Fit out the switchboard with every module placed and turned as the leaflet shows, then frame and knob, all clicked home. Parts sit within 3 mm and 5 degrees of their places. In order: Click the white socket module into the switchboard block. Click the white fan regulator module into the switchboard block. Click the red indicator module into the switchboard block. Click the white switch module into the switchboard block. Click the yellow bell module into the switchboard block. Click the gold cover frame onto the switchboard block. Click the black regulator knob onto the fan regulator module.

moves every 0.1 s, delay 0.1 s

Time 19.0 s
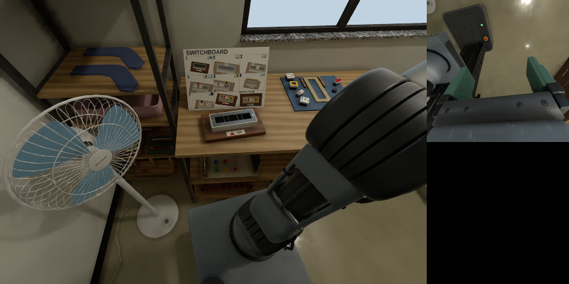C555 R615597315500600500597500526094e541536273

hold
B500500498
B500500494
B500500487
B500500480
B500500474
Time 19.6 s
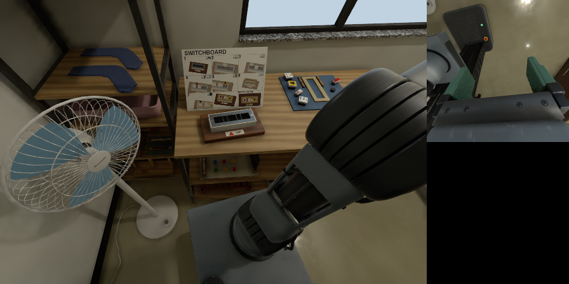C555 R615597315500600500597500526094e541536273

B500500468
B500500463
B500500457
R501500499 B500500452
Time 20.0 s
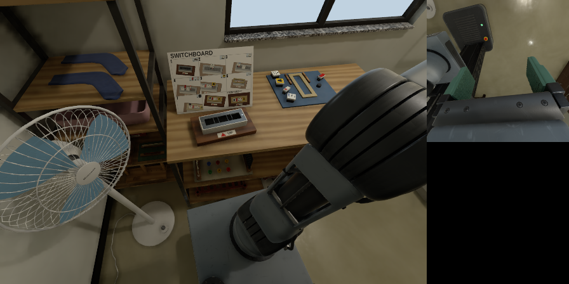C555 R615597315500600500597500526094e541536273

B500500446
B500500441
B500500437
B500500433
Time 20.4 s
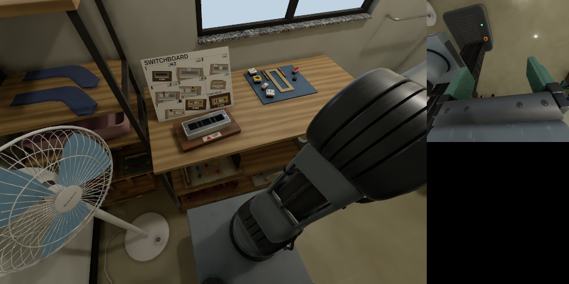C555 R615597315500600500597500526094e541536273

B500500429
B500500425
B500500422
B500500418
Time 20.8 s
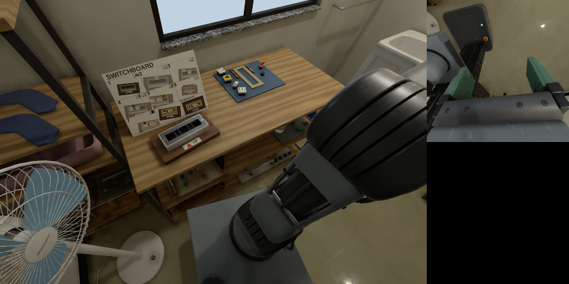C555 R615597315500600500597500526094e541536273

B500500416
B500500414
B500500413
B500500412
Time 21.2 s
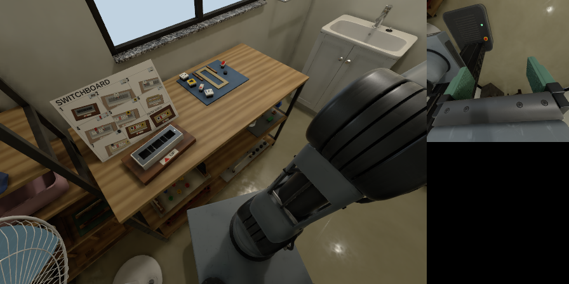C555 R615597315500600500597500526094e542536273

B500500411
B500500411
B500500411
B500500412
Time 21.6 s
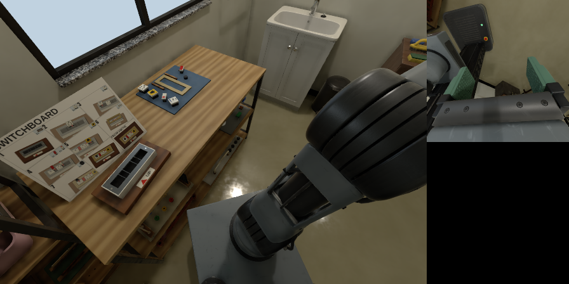C555 R615597315500600500597500526094e541536273

B500500413
B500500414
B500500417
B500500420
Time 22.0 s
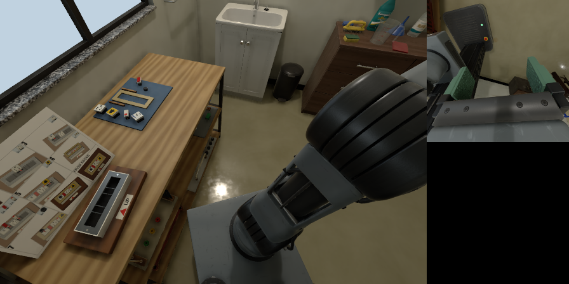C555 R615597315500600500597500526094e542536273

B500500423
B500500426
B500500430
B500500435
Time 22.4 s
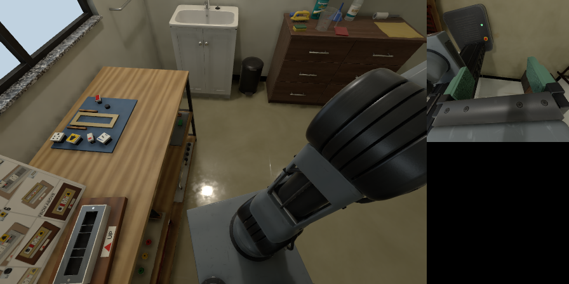C555 R615597315500600500597500526094e541536273

B500500440
B500500444
B500500449
B500500454
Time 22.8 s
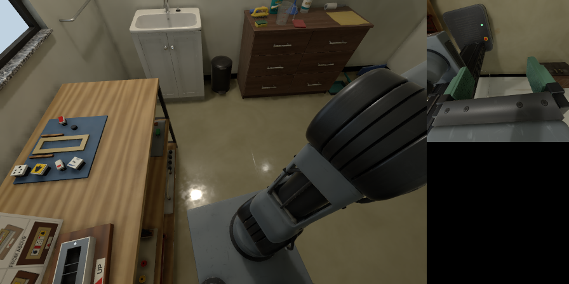C555 R615597315500600500597500526094e541536273

B500500461
B500500467
B500500472
R499500501 B500500478
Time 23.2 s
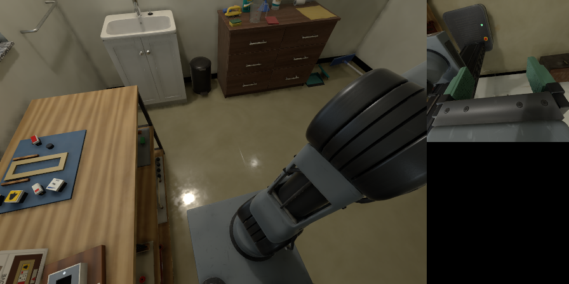C555 R615597315500600500597500526094e541536273

B500500485
B500500491
B501500497
B507500500
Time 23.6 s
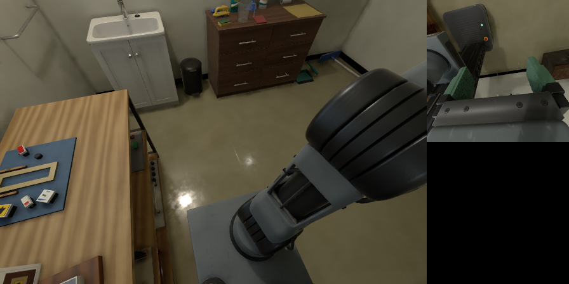C555 R615597315500600500597500526094e541536273

B518500501
B529500501
B539500500
B549500500
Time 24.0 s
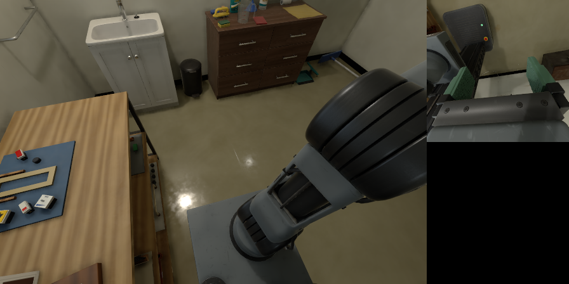C555 R615597315500600501597500526094e541536273

B557500500
B563500501
B566500501
B569500501
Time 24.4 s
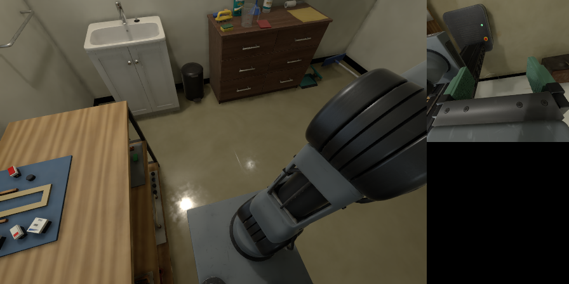C555 R615597315500600500597500526094e541536273

B569500500
B568500500
B563500500
B558500500
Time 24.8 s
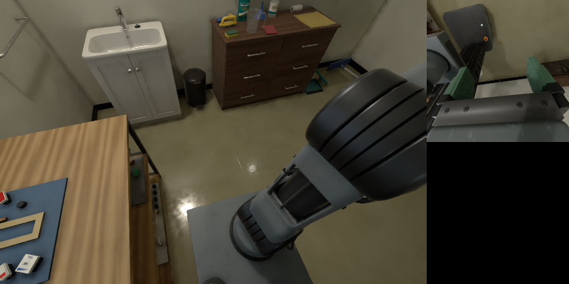C555 R615597315500600500597500526094e540536276

B551500500
B543500500
B532500500
B521500500
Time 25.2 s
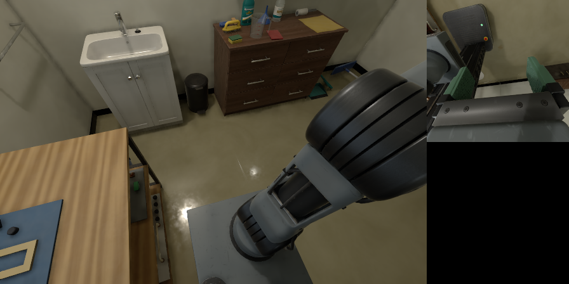C555 R615597315500600500597500526094e541536274

B510500501
B503500503
B501500508
B502500515
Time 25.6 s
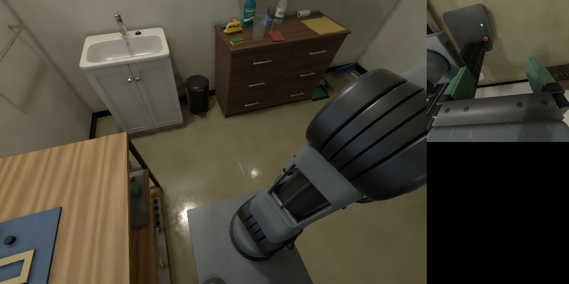C555 R615597315500600500597500526094e541536273

B503500523
B505500530
B506500537
R499500501 B507500543
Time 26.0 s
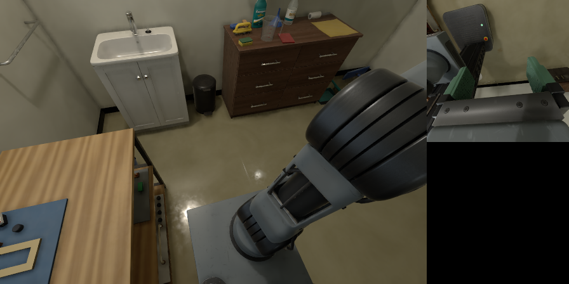C555 R615597315500600501597500526094e541536273

B508500549
B509501554
R500500501 B510501560
B510501564
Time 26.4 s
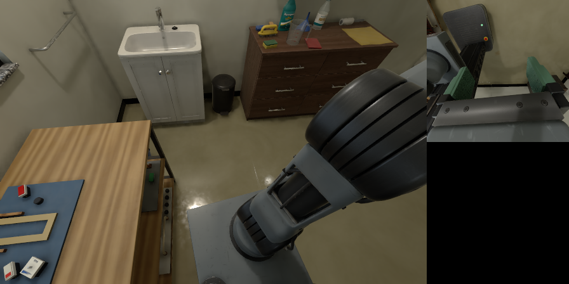C555 R615597315500600500597500526094e540536273

B511501569
B512501573
B513501576
R499500501 B513501580
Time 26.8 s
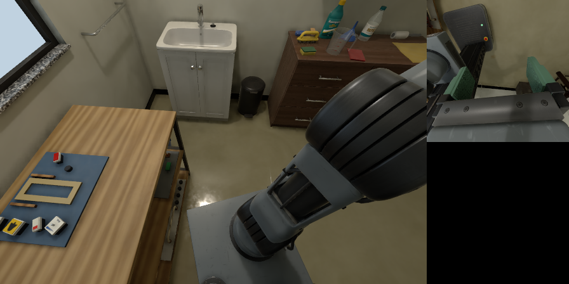C555 R615597315500600500597500526094e540536274

B514501583
B514501585
B514501586
B514501587
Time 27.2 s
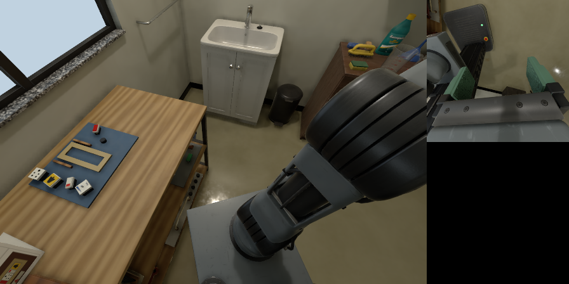C555 R614597315500600500597500526094e540536274

B514502588
B514502588
B514502587
B514502584
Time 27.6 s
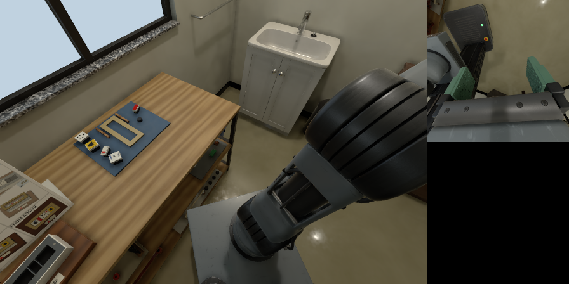C555 R614597315500600500597500526094e540536274

B514501582
B513501580
B513501577
B512501574
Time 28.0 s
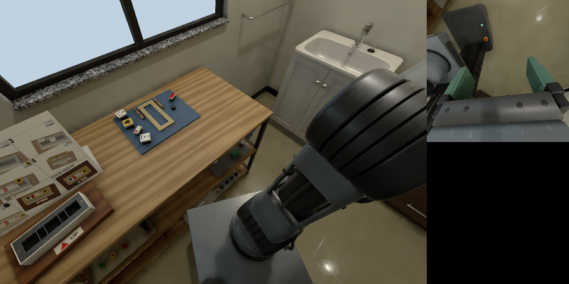C555 R614597315500600500597500526094e541536273

B511501570
B510501566
B510501561
B509501555
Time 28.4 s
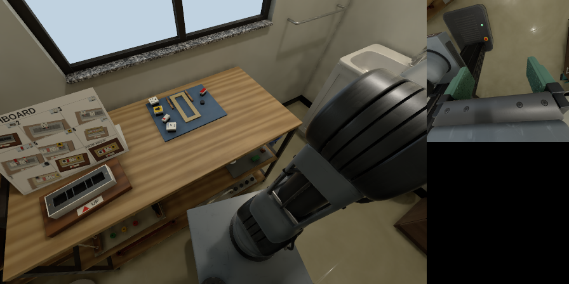C555 R614597315500600500597500526094e541536273

B508501549
R501500499 B507501544
B506501537
B505501531
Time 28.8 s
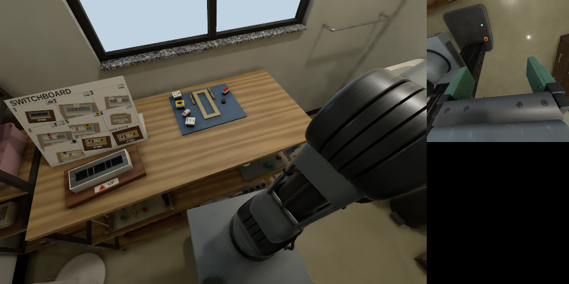C555 R615597315500600500597500526094e541536273

B504501524
B503501517
R500500499 B502501510
hold
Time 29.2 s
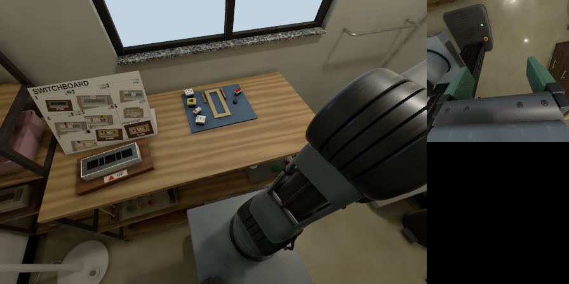C555 R615597315500600500597500526094e541536273

hold
hold
B502500500
B512500502
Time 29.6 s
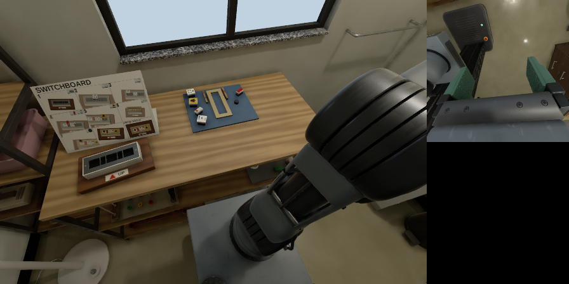C555 R615597315500600500597500526094e541536273

B526500504
B534500502
B530500498
B516500497
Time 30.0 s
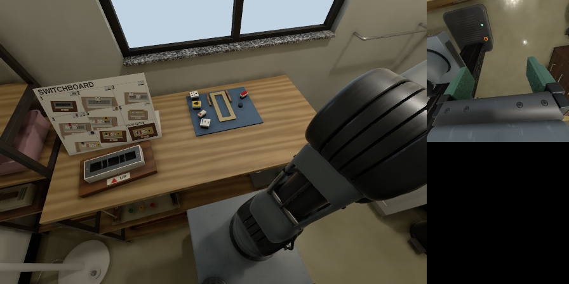C555 R615597315500600500597500526094e541536274

hold
hold
hold
hold
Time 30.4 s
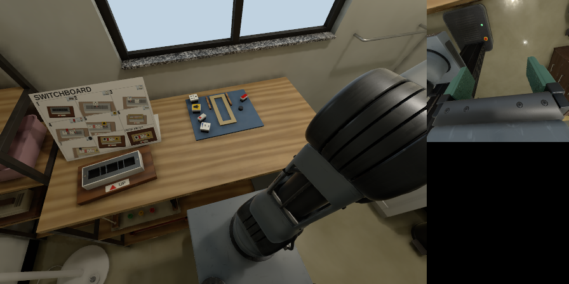C555 R615597315500600500597500526094e541536273

hold
hold
hold
hold
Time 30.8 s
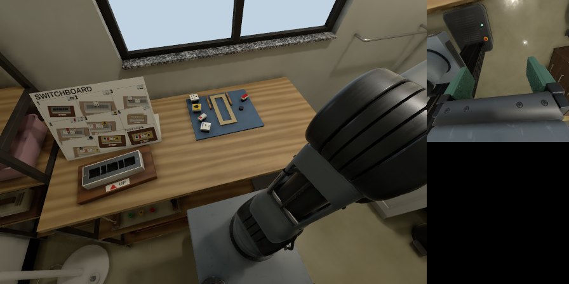C555 R615597315500600500597500526094e541536273

hold
R495502505500500500467
R488505511
R476510521501500500500
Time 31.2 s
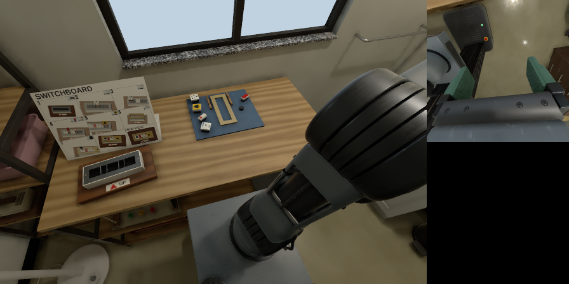C555 R614597316500600500597500526094e541536273

R467514530502500500500
R459518538503499501500
R455519542504499501500
R452520544505499502500
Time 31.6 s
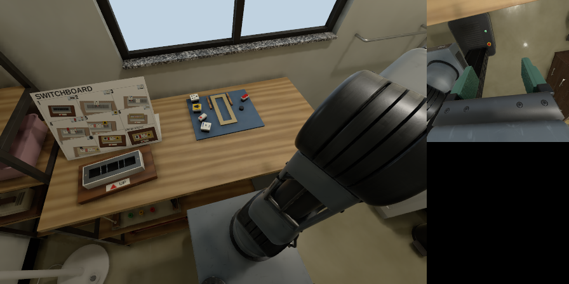C555 R599604330500600503596499526068e537535272

R452520544506499502500
R452521544507499502500
R452521544507499502500
R452520545507499502500
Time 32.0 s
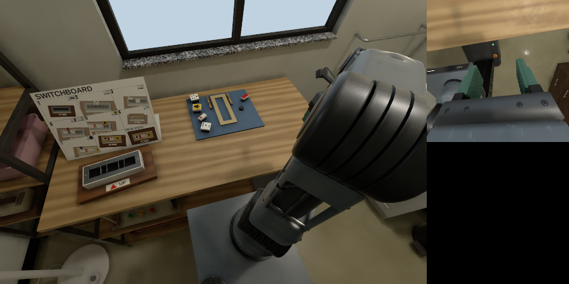C555 R578612348498599511596499528061e536536274

R452520545507499503500
R452520545506499503500
R452520545506500502500
R452520545507499502500
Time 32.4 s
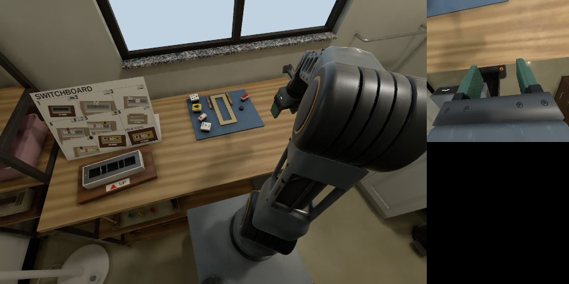C555 R558621366494598519596500529061e537537284

R452521545507499502500
R452521545507499502500
R452520546507499503500
R452520545507499503500
